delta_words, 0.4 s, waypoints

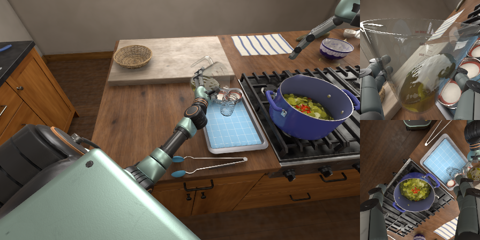R 349 234 373, 0 100 0, -78 0 63, 126, tips 0 -75 146, 12 74 147, -12 74 147. L 128 505 648, 30 4 95, 65 72 -24, 108, tips 0 63 146, 12 -62 147, -12 -61 147. Camera 644, 0 77 64, 100 0 0

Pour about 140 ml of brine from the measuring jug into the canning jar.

R near 1 tipaway 0 L up 1 tipaway 0 close 15t500473502i500521502m500520501
